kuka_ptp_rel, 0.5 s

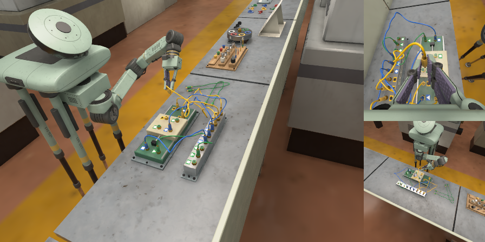R joints -99 98 53 99 32 102 65, 528 178 265, 14 -68 -72, -99 -4 -15, 13. Torso joints 592. Base. Camera 1084 -712 893, -39 67 -63, 90 43 -9

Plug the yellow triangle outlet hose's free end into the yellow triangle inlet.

PTP_REL {A1 -8.57, A2 -15.49, A3 8.39, A4 10.95, A5 0.30, A6 -5.63, A7 -2.22}
GRIP(0.0)
SET_torso({t1 1.4})
